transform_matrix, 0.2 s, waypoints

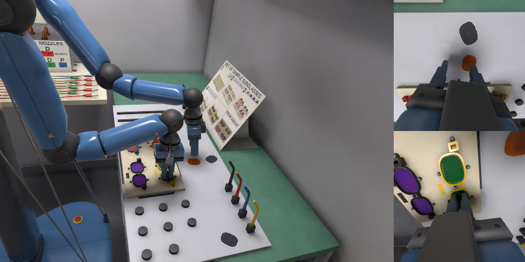R 450 -184 840, 1 0 -100, 100 -4 1, 13. L 581 -74 859, 14 -3 -99, -20 -98 0, 54. Base. Camera 253 -875 1503, 32 78 -54, 95 -30 13
right matrix: 0.038 0.999 0.007 0.450 0.999 -0.038 0.002 -0.184 0.002 0.007 -1.000 0.840; gripper: 0.013
left matrix: 0.971 -0.197 0.138 0.581 -0.194 -0.980 -0.030 -0.074 0.141 0.003 -0.990 0.859; gripper: 0.054
base: 0.000 0.000 0.000

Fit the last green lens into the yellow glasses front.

right matrix: 0.029 1.000 -0.001 0.450 1.000 -0.029 -0.002 -0.187 -0.002 -0.001 -1.000 0.849
left matrix: 0.971 -0.197 0.135 0.583 -0.194 -0.980 -0.029 -0.091 0.138 0.002 -0.990 0.858
